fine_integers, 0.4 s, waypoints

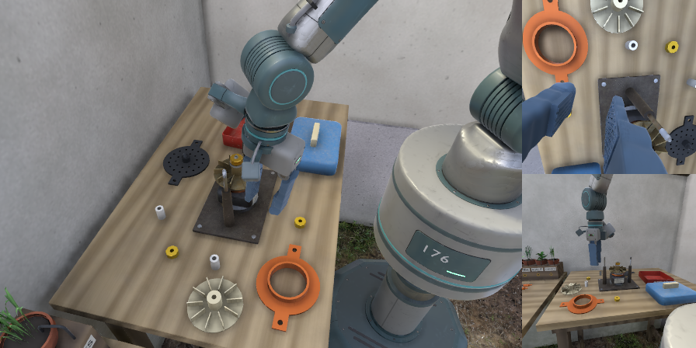R 360 -352 170, 0 -14 -99, 0 -99 14, 38. Base. Camera 711 -124 620, -61 -38 -69, -52 85 0
36026,-35188,16975,30023,-47,47,3765,0,0,0

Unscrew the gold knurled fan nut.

29818,-42241,21533,29407,-5858,-434,3765,-4,-8,0
